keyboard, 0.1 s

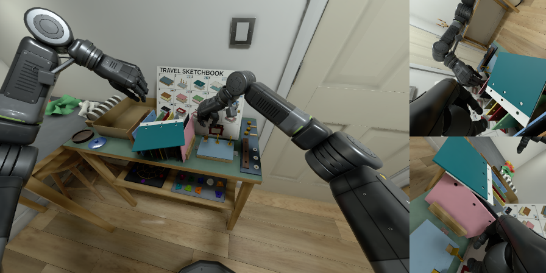R 9 357 453, 3 98 20, -98 0 19, 8, tips 15 30 124, 15 62 125, 6 44 74, -10 41 66, -21 39 59. L -222 219 424, 9 91 41, -98 0 21, 1, tips 15 -35 125, 16 -58 126, 7 -44 74, -10 -41 66, -22 -39 60. Base. Head 4 33. Camera 1259, -1 68 73, 100 1 0

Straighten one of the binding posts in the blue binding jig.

R> a1 f5 w1 x2 thumb 0 2 0 middle 0 0 3 ring 0 -1 3 little 0 0 3
